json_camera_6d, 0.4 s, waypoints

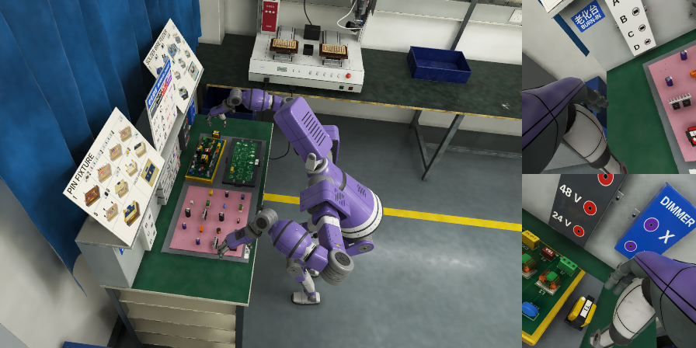R -249 -278 2126, -5 68 73, -99 -13 5, 64, tips 15 7 125, 24 86 125, 6 86 125, -10 40 66. L -99 293 1469, -6 67 74, 98 -10 17, 96, tips 15 12 123, 21 -106 124, 4 -106 125, -13 -107 122. Base. Camera 1480, 6 -68 -73
{"right": {"position": [-0.249, -0.278, 2.126], "rotation": [-0.134, 0.722, -0.678, -0.990, -0.134, 0.053], "gripper": 0.064, "thumb": [0.015, 0.007, 0.125], "index": [0.024, 0.086, 0.125], "middle": [0.006, 0.086, 0.125], "ring": [-0.010, 0.040, 0.066]}, "left": {"position": [-0.099, 0.293, 1.469], "rotation": [-0.190, -0.732, 0.654, 0.980, -0.102, 0.171], "gripper": 0.096, "thumb": [0.015, 0.012, 0.123], "index": [0.021, -0.106, 0.124], "middle": [0.004, -0.106, 0.125], "ring": [-0.013, -0.107, 0.122]}, "base": [0.000, 0.000, 0.000]}

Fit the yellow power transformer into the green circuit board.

{"right": {"position": [-0.250, -0.270, 2.137], "rotation": [-0.135, 0.726, -0.675, -0.989, -0.138, 0.051], "gripper": 0.064, "thumb": [0.015, 0.007, 0.124], "index": [0.024, 0.087, 0.125], "middle": [0.006, 0.085, 0.125], "ring": [-0.010, 0.040, 0.066]}, "left": {"position": [-0.099, 0.294, 1.469], "rotation": [-0.190, -0.732, 0.654, 0.980, -0.102, 0.171], "gripper": 0.096, "thumb": [0.015, 0.012, 0.123], "index": [0.021, -0.106, 0.124], "middle": [0.004, -0.106, 0.125], "ring": [-0.013, -0.107, 0.122]}, "base": [0.000, 0.000, 0.000]}
